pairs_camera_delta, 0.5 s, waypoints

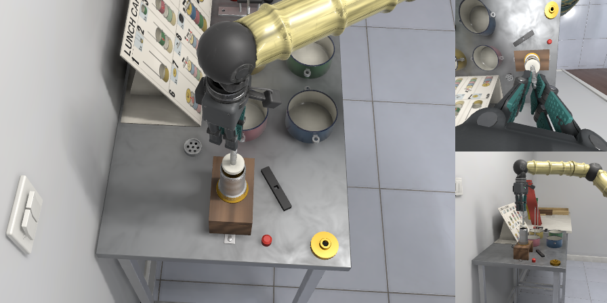R -3 -30 992, -1 47 88, -37 82 -44, 11. Base. Camera 1157, 1 -47 -88

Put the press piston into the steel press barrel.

position x=+0 y=+7 z=+12 rotation rx=+0.0 ry=+0.1 rz=+0.1 grip=-11 | base forward=+0 left=+0 turn_left=+0.0
